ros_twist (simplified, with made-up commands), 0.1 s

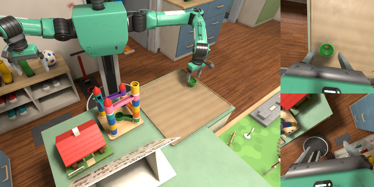R 451 -351 1071, 0 0 -100, 0 -100 0, 110. L 443 523 842, 0 0 -100, 29 -96 0, 77. Base. Camera 1192 1 1561, -68 15 -71, 23 97 -1

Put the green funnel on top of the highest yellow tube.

right_twist: {linear: {x: 0.000, y: 0.000, z: 0.000}, angular: {x: 0.00, y: 0.00, z: 0.00}}
right_gripper: {position: 0.110}
left_twist: {linear: {x: -0.005, y: 0.004, z: -0.059}, angular: {x: 0.00, y: 0.00, z: 0.00}}
left_gripper: {position: 0.077}
cmd_vel: {linear: {x: 0.000, y: 0.000}, angular: {z: 0.00}}
